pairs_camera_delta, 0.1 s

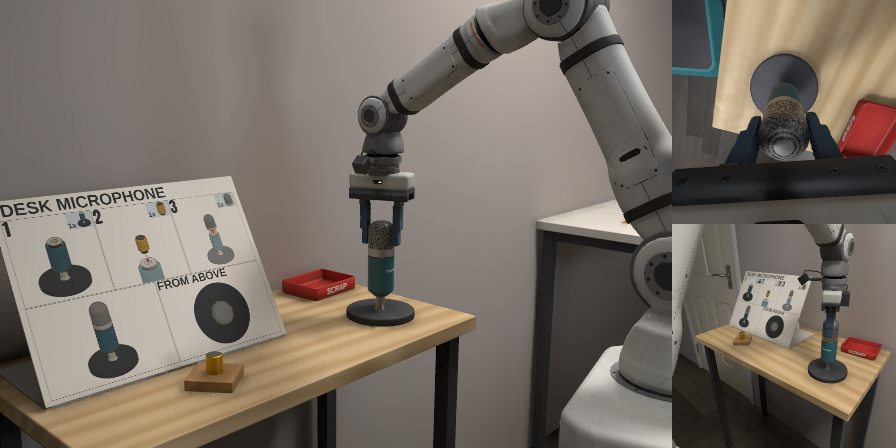R 83 25 1339, 0 98 19, -92 -7 37, 47. Camera 1236, 0 -98 -19

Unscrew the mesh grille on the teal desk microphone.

position x=+0 y=+0 z=+0 rotation rx=+0.0 ry=-26.5 rz=-5.3 grip=-10
